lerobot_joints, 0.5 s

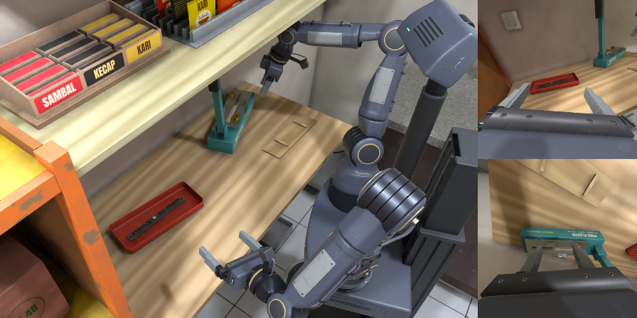R joints -17 -3 -25 99 -16 63 162, 422 -345 174, 33 5 -94, -17 99 -1, 60. L joints 41 -3 -14 132 76 76 20, 364 295 153, 81 -58 -13, -59 -76 -28, 110. Torso joints 434. Base. Camera 176 830 998, 20 -69 -70, -96 -28 0
{"right_j1.pos": -16.5, "right_j2.pos": -3.3, "right_j3.pos": -25.5, "right_j4.pos": 98.8, "right_j5.pos": -16.0, "right_j6.pos": 62.9, "right_j7.pos": 162.4, "right_grip.pos": 55, "left_j1.pos": 41.4, "left_j2.pos": -3.3, "left_j3.pos": -14.2, "left_j4.pos": 132.5, "left_j5.pos": 76.3, "left_j6.pos": 75.7, "left_j7.pos": 19.7, "left_grip.pos": 100, "t1.pos": 433.8, "forward.pos": 0.0, "left.pos": 0.0, "turn_left.pos": 0.0}

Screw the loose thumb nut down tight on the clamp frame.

{"right_j1.pos": -16.4, "right_j2.pos": -4.2, "right_j3.pos": -25.2, "right_j4.pos": 100.4, "right_j5.pos": -16.6, "right_j6.pos": 61.3, "right_j7.pos": 164.1, "right_grip.pos": 55, "left_j1.pos": 41.5, "left_j2.pos": -3.4, "left_j3.pos": -14.2, "left_j4.pos": 132.5, "left_j5.pos": 76.3, "left_j6.pos": 75.7, "left_j7.pos": 19.6, "left_grip.pos": 100, "t1.pos": 433.9, "forward.pos": 0.0, "left.pos": 0.0, "turn_left.pos": 0.0}
